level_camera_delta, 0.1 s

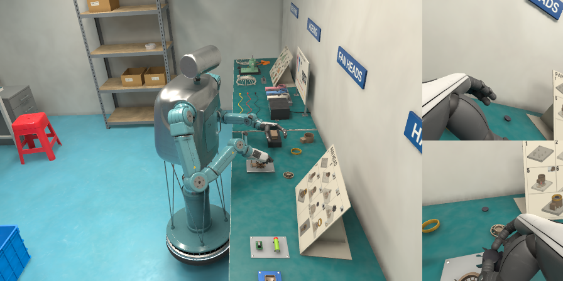R 220 970 1446, 30 74 60, 84 10 -54, 12, tips 18 28 107, 18 65 108, 7 45 63. L 310 919 1587, 17 37 -91, -97 20 -10, 73, tips 15 -3 124, 24 -91 125, 7 -91 126. Base. Camera 1045, -3 50 87, 100 7 0

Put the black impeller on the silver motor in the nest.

R487507498485494500488t500505498i501493497m500500500 L500500500500500500501t500500500i500499500m500500500
